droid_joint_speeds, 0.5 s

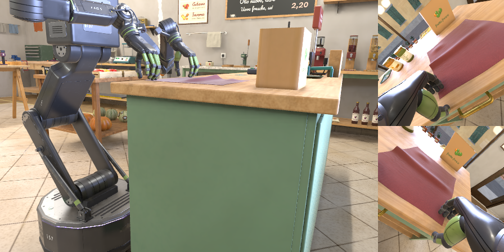R joints 72 43 -85 121 41 -83 80, 456 -122 897, -3 1 -100, 100 0 -3, 46, tips 15 17 124, 21 78 126, 4 78 126, -12 78 121, -28 80 110. L joints 33 26 -36 121 19 -103 44, 462 137 896, -3 0 -100, -100 0 3, 42, tips 15 -19 124, 21 -76 126, 4 -75 125, -12 -76 121, -27 -77 109. Torso joints 410. Camera 1068 -929 948, -46 86 -23, 88 48 2

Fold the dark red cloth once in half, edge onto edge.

[-0.21, 0.08, -0.18, 0.41, -0.79, -0.17, 0.35, 0.52, 0.000, 0.000, 0.000, -0.001, -0.003, 0.000, 0.000, 0.000, 0.000, 0.000, 0.000, 0.000, 0.000, 0.000, 0.000, -0.35, 0.20, -0.18, 0.44, -0.51, 0.27, 0.22, 0.57, 0.000, 0.000, 0.000, 0.000, 0.000, 0.000, 0.000, 0.000, 0.000, 0.000, 0.000, 0.000, 0.000, 0.000, 0.000, 0.000]
